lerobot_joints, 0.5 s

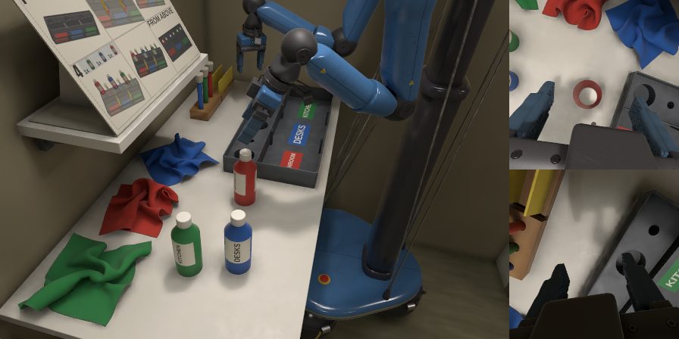R joints -6 9 106 -4 -112 58, 488 -185 158, 6 -6 -100, -80 -60 -1, 67. L joints 30 -18 144 10 -100 -17, 358 336 235, 46 8 -88, 17 -99 0, 94. Torso joints 767. Base. Camera 164 1080 704, 18 -77 -62, -97 -25 3
{"right_j1.pos": -6.4, "right_j2.pos": 9.2, "right_j3.pos": 106.1, "right_j4.pos": -4.0, "right_j5.pos": -112.2, "right_j6.pos": 57.9, "right_grip.pos": 71, "left_j1.pos": 30.3, "left_j2.pos": -17.7, "left_j3.pos": 143.9, "left_j4.pos": 9.5, "left_j5.pos": -99.7, "left_j6.pos": -16.7, "left_grip.pos": 100, "t1.pos": 767.1, "forward.pos": 0.0, "left.pos": 0.0, "turn_left.pos": 0.0}

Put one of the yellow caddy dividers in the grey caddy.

{"right_j1.pos": -1.6, "right_j2.pos": 19.4, "right_j3.pos": 89.1, "right_j4.pos": -2.1, "right_j5.pos": -107.6, "right_j6.pos": 73.9, "right_grip.pos": 61, "left_j1.pos": 30.3, "left_j2.pos": -17.7, "left_j3.pos": 143.9, "left_j4.pos": 9.5, "left_j5.pos": -99.7, "left_j6.pos": -16.7, "left_grip.pos": 100, "t1.pos": 767.1, "forward.pos": 0.0, "left.pos": 0.0, "turn_left.pos": 0.0}
